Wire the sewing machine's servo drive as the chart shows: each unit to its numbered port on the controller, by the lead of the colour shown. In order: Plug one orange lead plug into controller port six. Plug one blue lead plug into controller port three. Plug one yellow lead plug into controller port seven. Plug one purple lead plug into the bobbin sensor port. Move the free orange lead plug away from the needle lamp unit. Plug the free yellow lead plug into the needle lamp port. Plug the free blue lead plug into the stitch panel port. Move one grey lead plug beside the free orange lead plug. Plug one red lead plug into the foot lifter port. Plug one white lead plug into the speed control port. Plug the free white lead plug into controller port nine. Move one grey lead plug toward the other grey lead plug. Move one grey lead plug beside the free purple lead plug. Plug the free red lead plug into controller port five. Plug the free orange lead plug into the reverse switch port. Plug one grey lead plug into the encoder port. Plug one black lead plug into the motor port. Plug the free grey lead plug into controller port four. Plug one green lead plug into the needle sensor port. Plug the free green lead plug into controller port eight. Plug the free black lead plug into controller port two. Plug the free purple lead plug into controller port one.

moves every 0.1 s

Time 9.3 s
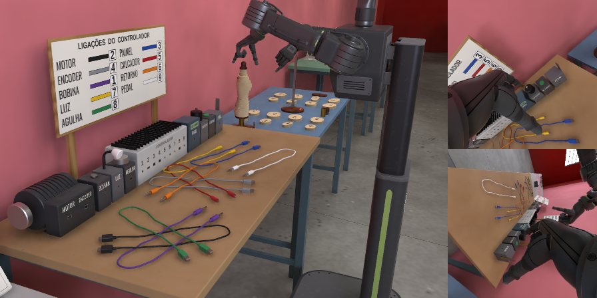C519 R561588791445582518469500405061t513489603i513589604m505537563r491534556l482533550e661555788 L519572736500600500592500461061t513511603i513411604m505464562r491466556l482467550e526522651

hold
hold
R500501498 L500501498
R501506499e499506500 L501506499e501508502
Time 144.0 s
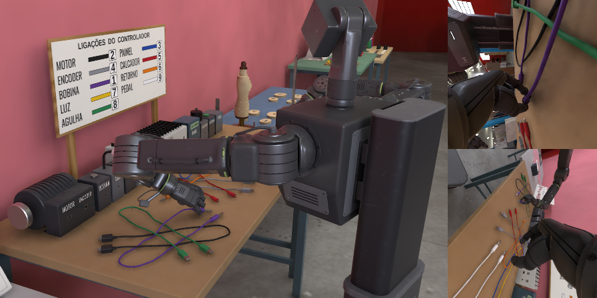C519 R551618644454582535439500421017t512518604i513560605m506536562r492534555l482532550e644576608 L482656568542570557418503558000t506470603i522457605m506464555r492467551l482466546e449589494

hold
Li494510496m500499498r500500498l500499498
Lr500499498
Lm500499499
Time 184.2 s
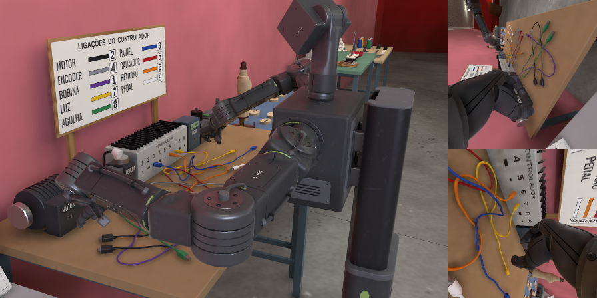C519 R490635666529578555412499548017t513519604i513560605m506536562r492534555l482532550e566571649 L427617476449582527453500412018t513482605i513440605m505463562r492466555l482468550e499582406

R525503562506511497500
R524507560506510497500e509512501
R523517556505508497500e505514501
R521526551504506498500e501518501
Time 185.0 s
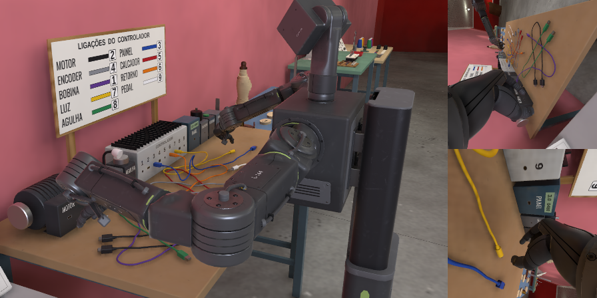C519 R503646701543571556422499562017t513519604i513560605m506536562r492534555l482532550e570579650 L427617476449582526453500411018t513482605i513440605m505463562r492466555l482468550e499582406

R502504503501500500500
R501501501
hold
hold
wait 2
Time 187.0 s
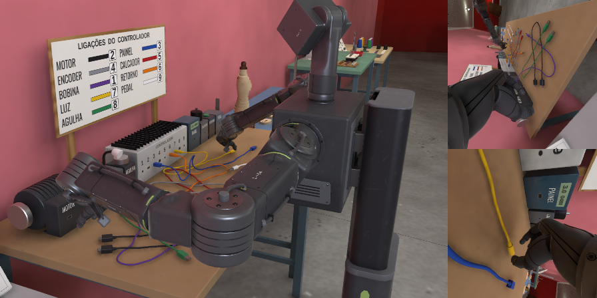C519 R507654703545571555423499564017t513519604i513560605m506536562r492534555l482532550e568582650 L427617476449582526453500412018t513482605i513440605m505463562r492466555l482468550e499582406

R504514502
R503508501
hold
hold
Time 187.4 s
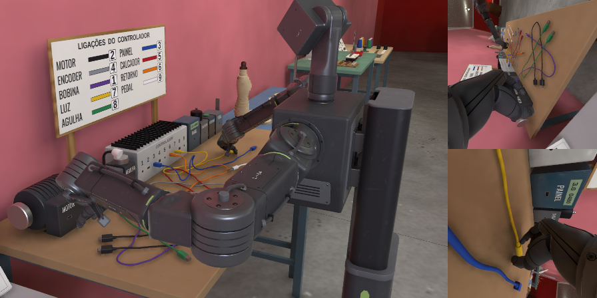C519 R507658704544571555423499564017t512519604i513560605m506536562r492534555l482532550e567584649 L427617476449582526453500412018t513482605i513440605m505463562r492466555l482468550e499582406

hold
Rt500500501
hold
Rt501500501
R501500500
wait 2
Rt501507500i500495500
hold
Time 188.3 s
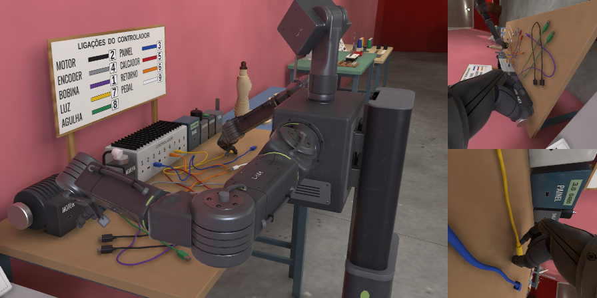C519 R507658704545571555423499564016t512520605i513559605m506536562r492534555l482532550e567584649 L427617476449582526453500412018t513482605i513440605m505463562r492466555l482468550e499582406

Ri500495500
Rt501507499i500495500
Rt501507499i500495500
Ri501494500
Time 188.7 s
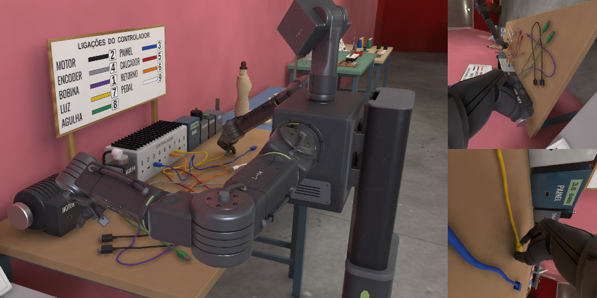C519 R507658704544571555423499564004t512529604i513553606m506537562r492534555l482532550e567584649 L427617476449582526453500412018t513482605i513440605m505463562r492466555l482468550e499582406

Rt501504500i501493500
Rt501500500i501496499
Rt501505498i501492497
Rt501511496i502487495m500500497r500500498l500501498
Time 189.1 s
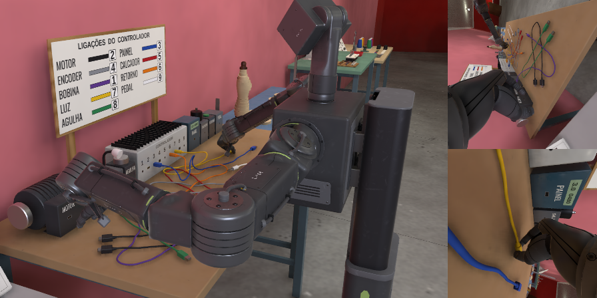C519 R507658704544571555423499564002t512529604i513551606m506537562r492534555l482532550e567584650 L427617476449582526453500412018t513482605i513440605m505463562r492466555l482468550e499582406

Rt502515494i503485494l501500498
Rr500500498l501500498
R501500501m500500497r500500498l501500498
R502499502r500500498
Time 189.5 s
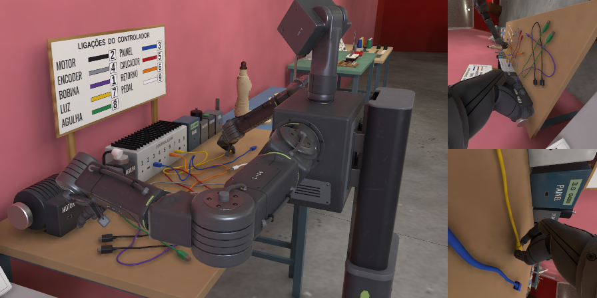C519 R507658704544571555423499564001t513531604i514551605m506537558r492534552l483533547e567584649 L427617476449582527453500412018t513482605i513440605m505463562r492466555l482468550e499582406

R503497504m500500497r500500498l500500498
R505495508
R508493513t501512496i501488496m500500497r500500498l500500498
R511493519t501507498i500492498r500500498
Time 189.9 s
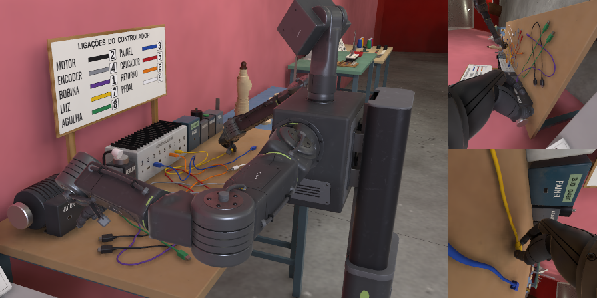C519 R509656707545571554423499564001t513530604i514551605m506537555r492534550l483533545e568583650 L427617476449582526453500412018t513482605i513440605m505463562r492466555l482468550e499582406

R514494524t501506498i500494498r500500498l500501499
R515495528m500501499r499501499
R516496530t501507498i501492498m500501500
R517496531l500501500
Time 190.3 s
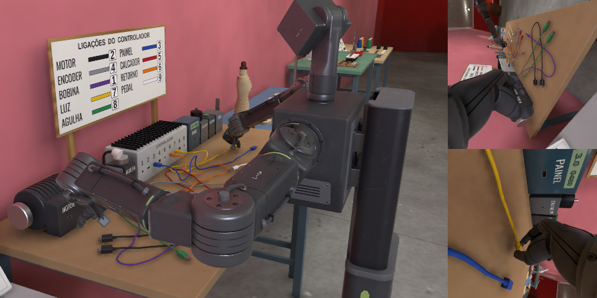C519 R513655715545571554423499564002t513530604i513551605m506538554r491535549l482534544e570584650 L427617476449582526453500412018t513482605i513440605m505463562r492466555l482468550e499582406

R517496531t501509497i502491497r500501499
R517496531t501510497i502489496m500500499l500501499
R517495530t501512496i502488496
R516492529t502513496i502487496r500501499
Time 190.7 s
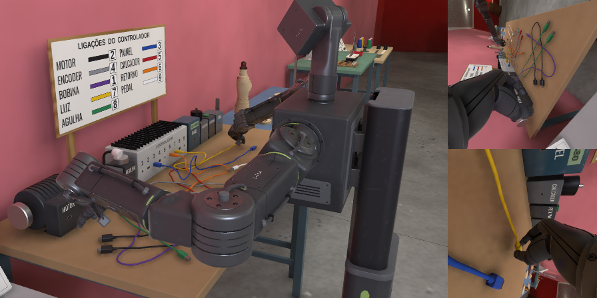C519 R519654727545571554423499564002t513530604i513550605m506538553r492536548l482535543e570584650 L427617476449582526453500412018t513482605i513440605m505463562r492466555l482468550e499582406

R514486526t502515495i502486495
R510472519
R507459511r500500499
R504456505
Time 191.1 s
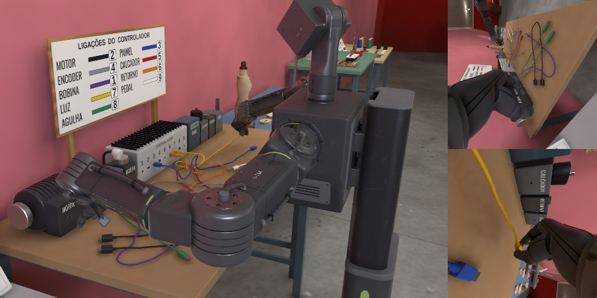C519 R522645733544571554423499564001t513530604i513550606m506538553r492536547l482535543e572583650 L427617476449582526453500412018t513482605i513440605m505463562r492466555l482468550e499582406

R502462501t501512496i502488496
R501476500501500500500t501513495i502486495
Rt500509497i501491497
Rt501506498i501494498
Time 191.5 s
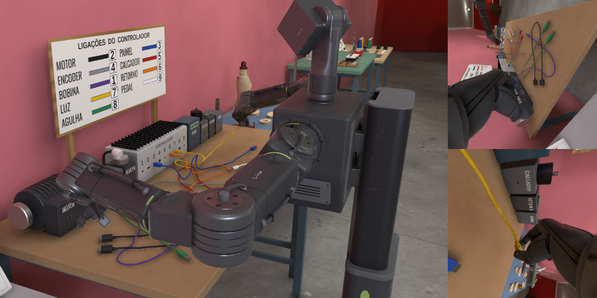C519 R522637733544571555423498564002t513530604i513551606m506538553r492536547l482535543e575580650 L427617476449582526453500412018t513482605i513440605m505463562r492466555l482468550e499582406

R501498499m500500501r500500501
Rt501506498l500500501
hold
hold
hold
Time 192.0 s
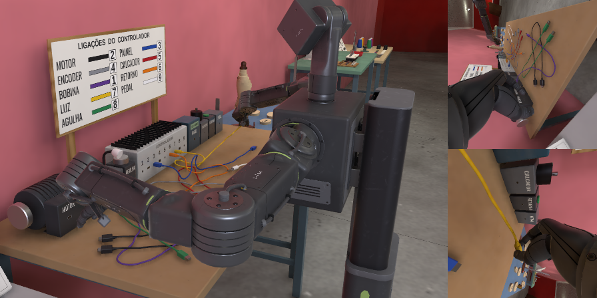C519 R522637733544571555423498564002t513530604i513551606m506538554r492536548l482535544e576580650 L427617476449582526453500412018t513482605i513440605m505463562r492466555l482468550e499582406

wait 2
R496499490500497500500t500509497i501492497m500500501
R490499478500494500500t500510497i501491497m499500500
R482499461500488500500i501490497m500500499r500500499l500500499
R477499448500484501500t501511497i502489497
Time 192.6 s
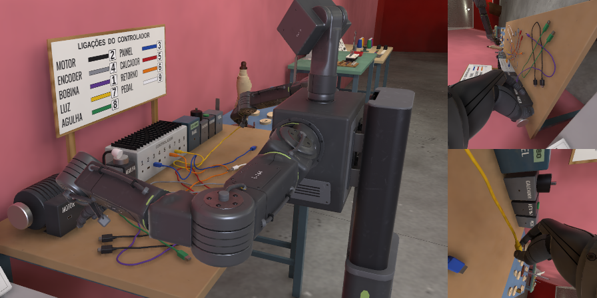C519 R519637728541571558420498560002t512530604i513551605m505538554r492536548l481535544e579580649 L427617476449582526453500412018t513482605i513440605m505463562r492466555l482468550e499582406

R472499439500481501500t501513496i502487496
R470499435500480500500t502515494i503484494e519498497
R469499434499479500500t502517493i503482493
R469499434499479500500t502519492i503480491
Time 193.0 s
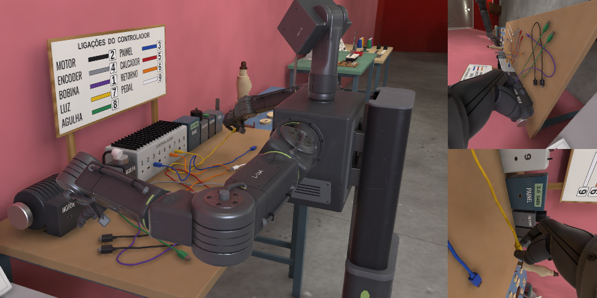C519 R509637708528570565409498541001t513531604i514551606m506538553r492536547l481535543e586580648 L427617476449582526453500412018t513482605i513440605m505463562r492466555l482468550e499581406

R470500434499479500500t502520491i503478490
R470500434499479500500
R470500434499479500500t507519492
R469500434500479500500t510519492
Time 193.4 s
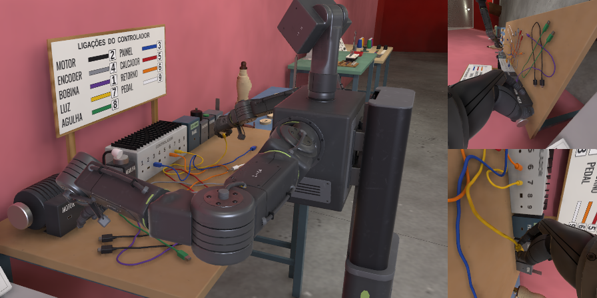C519 R499637686512571570402498518000t507532603i515550605m506538553r492536547l481535543e587580648 L427617476449582526453500412018t513482605i513440605m505463562r492466555l482468550e499581406

R469499434500479501500
R469499435499479501500e484497504
R470500435499479500500t510520491i502480491e480497504
R469500435499479500500e475496504
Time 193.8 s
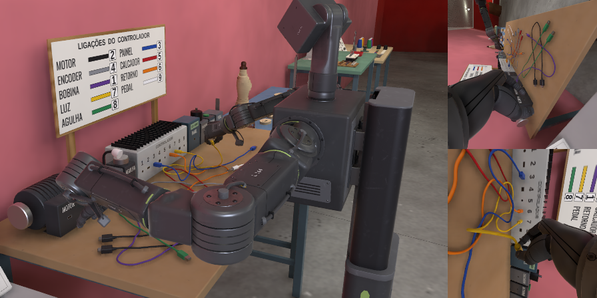C519 R488637665495571571400498495000t510531604i514550605m506538553r492536547l481535543e583580649 L427617476449582526453500412018t513482605i513440605m505463562r492466555l482468550e499581406

R470500435500479500500e472497504
R470499436500479500500e469497503
R470499436500479500500t503518492i503484493e466497502
R470500436499479500500t501520491i504481492e463497501
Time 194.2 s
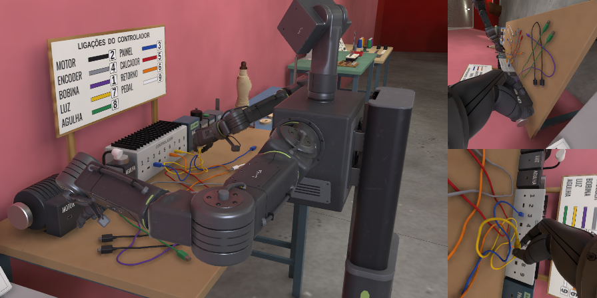C519 R478637646481570568403498474000t517531604i513550605m506538553r492536547l481535543e573579650 L427617476449582526453500411018t513482605i513440605m505463562r492466555l482468550e499581406

R470500436499479500500t500521491i504480491e460498499
R470500436499479501500t499518493i504482493e458499497
R470500436500479501500t498516494i503484494e455498494
R470499437500479501500t498518493i502481492
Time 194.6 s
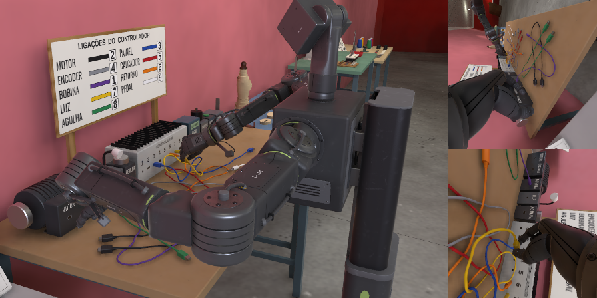C519 R466637622463571561414498450000t514531604i519550606m506538553r492536547l481535543e559578649 L427617476449582526453500411018t513482605i513440605m505463562r492466555l482468550e499581406

R469499437500479500500t502520491i498478489
R469499437499479500500t506520491i502478490
R469499437499479500500i503479491e453497484
R470499437499479500500e453496481
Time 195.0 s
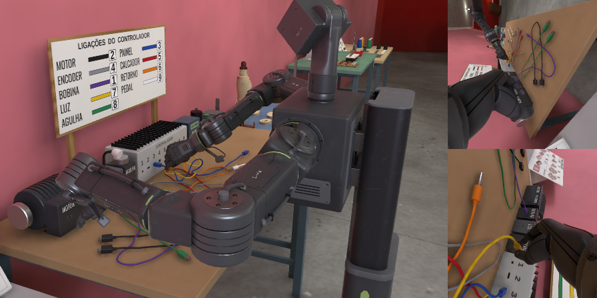C519 R455637601450571550428498431000t512531604i513550605m506538553r492536547l481535543e543578644 L427618476449582526453500411018t513482605i513440605m505463562r492466555l482468550e499582406

R470499437499478501500e453496477
R470499437499479501500
R470500439500479501500
R470500444500480500500
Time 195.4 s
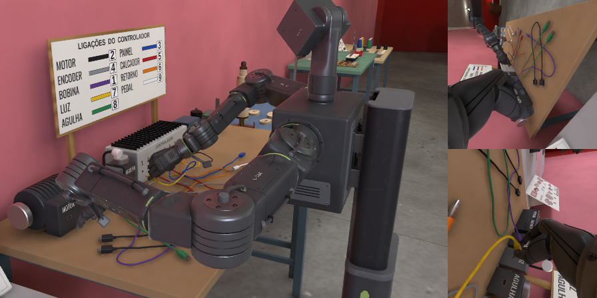C519 R445637580440571537446498416000t514531604i513550605m506538553r492536547l481535543e528577636 L427618476449582526454500411018t513482605i513440605m505463562r492466555l482468550e499582406

R472504464500484500500
R474509488499488500500
R477516516
R480519533
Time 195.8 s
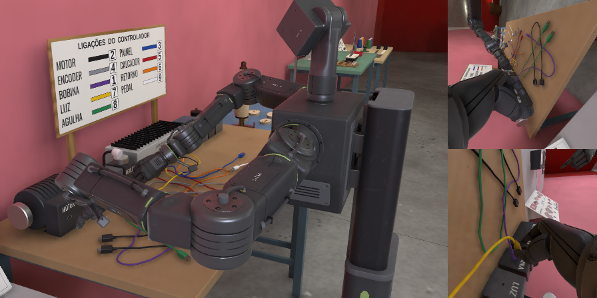C519 R435640572435571527460498408000t514531604i513550605m506538553r492536547l481535543e519576630 L427618476449582527453500411018t513482605i513440605m505463562r492466555l482468550e499582406

R485518536
R490513530
R495508519500500501500t501517493i503483493
R498504511t499511496i502489496m500500499
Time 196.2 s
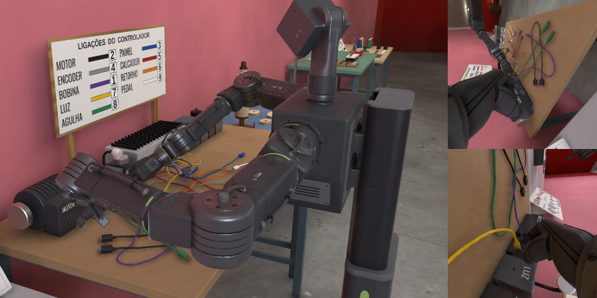C519 R431645581435571526461498408000t516531604i513550605m506538553r492536547l481535543e520578631 L427618476449582526453500412018t513482605i513440605m505463562r492466555l482468550e499582405

Rt499508497i502491497
R500500503t499508497
hold
hold
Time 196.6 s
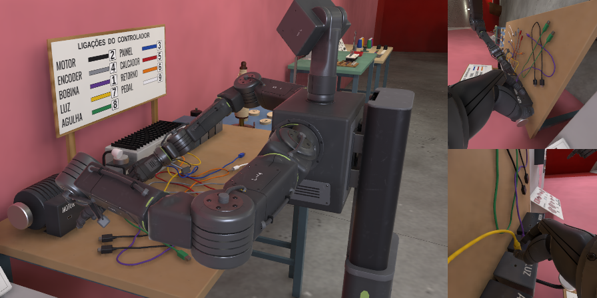C519 R430646583434571526461498408001t514531604i514551606m506538552r492536547l481535543e521579631 L427618476449582527453500411018t513482605i513440605m505463562r492466555l482468550e499582405

hold
R509505506500496500500
R516512512500492500500t500508498i500491497
R523519517500489500500t500507498i500492497m500500501
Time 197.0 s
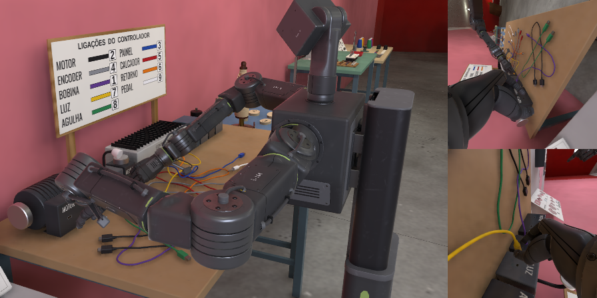C519 R432647585433571524464498407001t514530604i513551606m506538552r492536547l481535543e522579632 L427618476449582527453500412018t513482605i513440605m505463562r492466555l482468550e499582406

R524523518500488500500i501492498
R519524513i501493498
R511522508t500507498
R505518503m500500501r500500501l501500501
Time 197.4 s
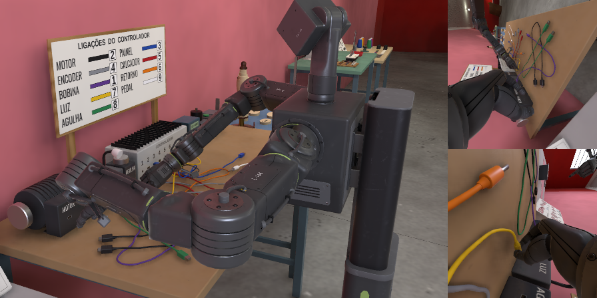C519 R438655589431571517474498403001t513530604i513551606m506537553r492536547l481535543e527583636 L427617476449582527453500412018t513482605i513440605m505463562r492466555l482468550e499582405

R502512501t500506498
hold
R501502500
Rt501507498
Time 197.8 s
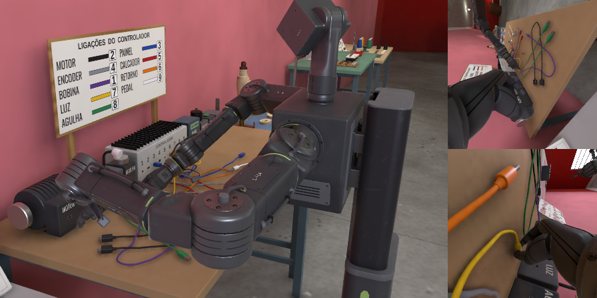C519 R438658589431571517474498403002t512530604i513551606m506537554r492536548l482535544e527586636 L427618476449582527453500412018t513482605i513440605m505463562r492466555l482468550e499582406

Rt502508498i501491497
Rt503510497i502489496r500500499l500500499
Rt503511497i502488496m500500499
Rt502513495i502487495
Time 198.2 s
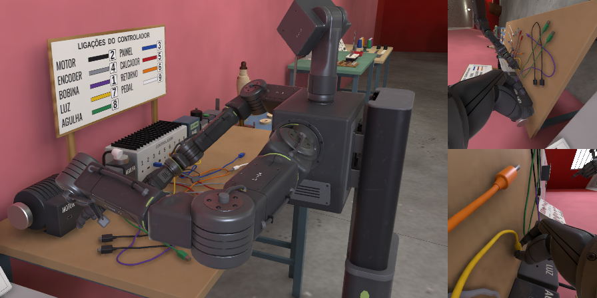C519 R438658589431571517474498403001t512530604i513551605m506537554r492536548l482535543e527586636 L427618476449582527453500412018t513482605i513440605m505463562r492466555l482468550e499582406

Rt503514495i503485495
hold
Rt501507498i501492498
Rt500499500i499500500
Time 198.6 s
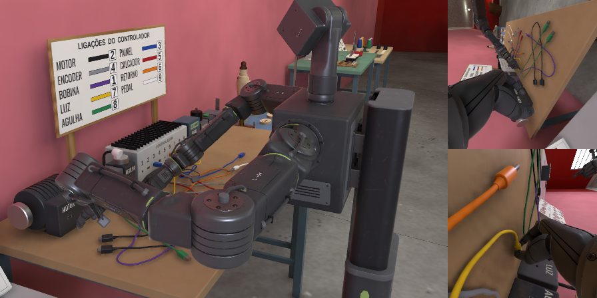C519 R438658589431571517474498403001t512531604i514551606m506537553r492536547l482535543e527586636 L427618476449582527453500412018t513482605i513440605m505463562r492466555l482468550e499582406

Ri499501499
Rt501498500i500501499
R501500500500499500500t501498500i500502499
Rt501497500i500502500
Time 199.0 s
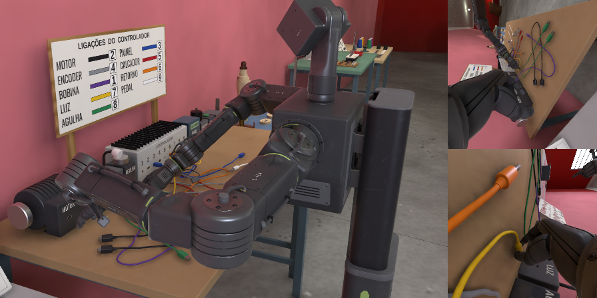C519 R438658589431571517474498403004t512528604i513553605m506537553r492536547l482535543e527586635 L427618476449582527453500412018t513482605i513440605m505463562r492466555l482468550e499582406

Rt501490500i500508500m500499503r500500501l500500502
Rt501489500i500509500m500499506r500497503l500499503
R501500501t501489500i500508500m499499507r500498505l500498505
Rt501492500i500501500m499500505r500499503
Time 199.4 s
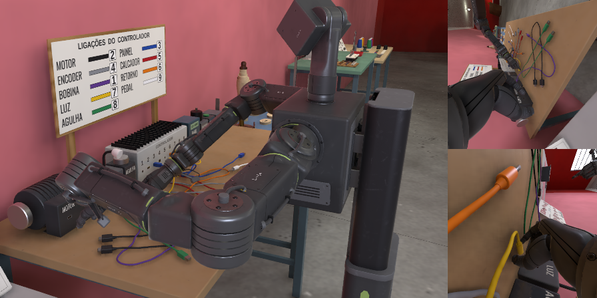C519 R438658589431571516475498403018t512519604i513562605m506536558r492533550l482534546e527585635 L427618476449582527453500412018t513482605i513440605m505463562r492466555l482468550e499582405

R501497501m499500504r500500502l500500502
R502493500t501499500i500499500r500500504l501500503
R504486500t501508500i500496500m500500501r500500503l501500501
R506477499t501514498i501491498m500500498r500501499l501500499
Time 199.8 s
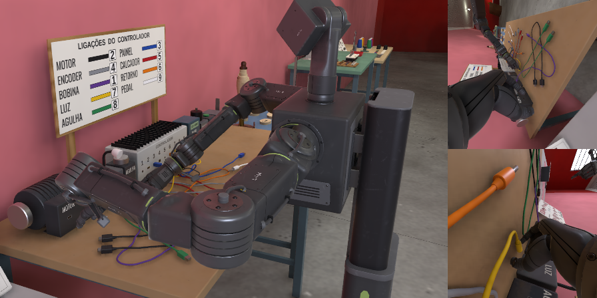C519 R438656589431571516475498403019t513517604i513561605m505536562r492533555l482533549e527584636 L427618476449582527453500412018t513482605i513440605m505463562r492466555l482468550e499582405

R507474499t500501500i500499500m500501501r500500501l500500501
R508475498t500500501i500499500l500500501
R507481498t499495501i499504501
R505488499
